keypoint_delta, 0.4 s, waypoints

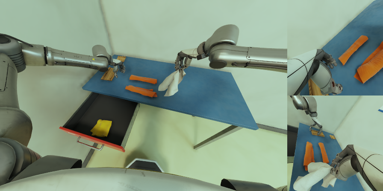R 214 332 478, -4 100 7, -53 -9 84, 0, tips 18 45 133, 26 60 135, 7 61 135, -11 55 132. L -185 479 623, 0 100 -2, -46 -2 -89, 60, tips 12 -13 134, 25 -89 136, 6 -89 135, -12 -89 131. Base. Head 6 50. Camera 739, 1 77 64, 100 -1 0

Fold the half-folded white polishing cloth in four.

R509502501500501496495500503t501513495i498491497m500496498r500500500 L508499501496500496500501504t499500500i500500500m500500500r500500500 B527403444
